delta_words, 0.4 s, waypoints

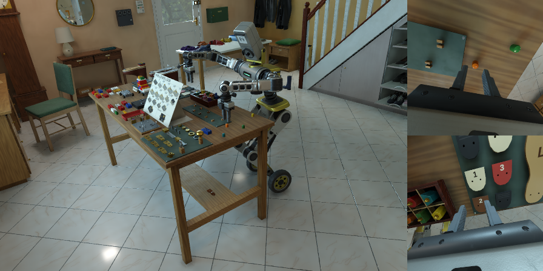R -167 688 2385, 1 100 0, -55 0 84, 42. L 82 753 1704, 0 100 0, 55 0 -84, 34. Base. Camera 1609, -4 45 89, 100 8 0

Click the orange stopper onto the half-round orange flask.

R right 0 L down 42 tipaway 0 B500500500
